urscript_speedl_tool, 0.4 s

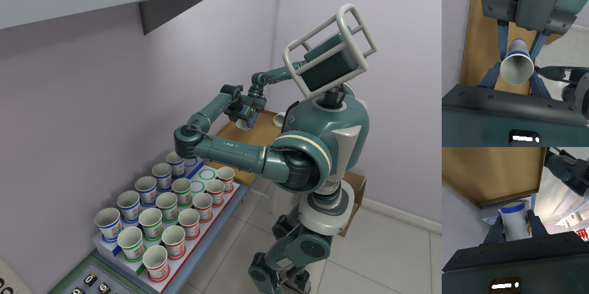R 108 648 1037, -31 79 -53, 87 0 -50, 50. L 88 621 1005, 27 86 42, 83 1 -55, 59. Base. Camera 1703, 0 60 80, 100 1 0

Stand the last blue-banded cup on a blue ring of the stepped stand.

speedl(in_tool([0.000, 0.001, 0.000, 0.00, 0.00, 0.00]), a=5) # right
rq_move(82) # right
speedl(in_tool([0.000, 0.000, 0.000, 0.00, 0.00, 0.00]), a=5) # left
rq_move(122) # left
set_base([0.000, 0.000, 0.000])
